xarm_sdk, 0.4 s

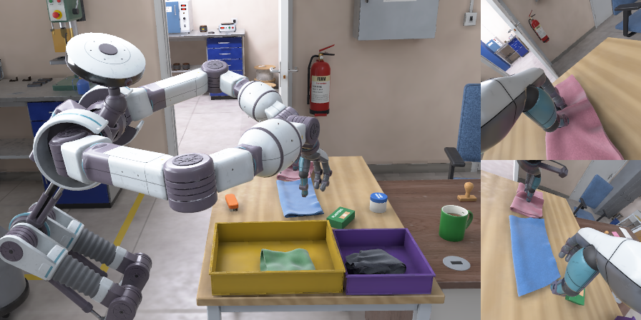R 812 -84 95, -5 -7 -100, 64 77 -8, 64, tips 21 16 153, 29 100 155, 6 100 154. L 797 303 25, 2 3 -100, -20 -98 -3, 12, tips 21 -29 153, 30 -60 154, 6 -63 155. Base. Camera 621 -1490 757, -3 93 -37, 100 2 -3
right.set_servo_cartesian([812.4, -83.6, 94.9, -175.2, 0.2, 140.2])
right.set_gripper_position(455)
right.move_thumb(21.2, 15.8, 152.8)
right.move_index(29.4, 100.1, 154.9)
right.move_middle(5.8, 99.7, 154.4)
left.set_servo_cartesian([797.4, 302.8, 25.2, -178.4, -0.6, -11.6])
left.set_gripper_position(82)
left.move_thumb(21.2, -29.5, 153.5)
left.move_index(29.8, -60.1, 154.1)
left.move_middle(6.1, -62.6, 155.3)
base.move(0.0, 0.0, 0.0)

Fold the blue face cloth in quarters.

right.set_servo_cartesian([813.4, -83.6, 94.2, -175.2, 0.2, 140.2])
right.set_gripper_position(457)
right.move_thumb(21.7, 16.2, 153.3)
right.move_index(29.4, 100.4, 154.5)
right.move_middle(5.8, 99.4, 154.2)
left.set_servo_cartesian([797.4, 302.7, 20.1, -178.2, -0.4, -11.6])
left.set_gripper_position(0)
left.move_thumb(24.3, -65.2, 143.5)
left.move_index(28.7, -42.7, 145.7)
left.move_middle(7.1, -53.1, 149.0)
base.move(-0.1, 0.0, 0.0)
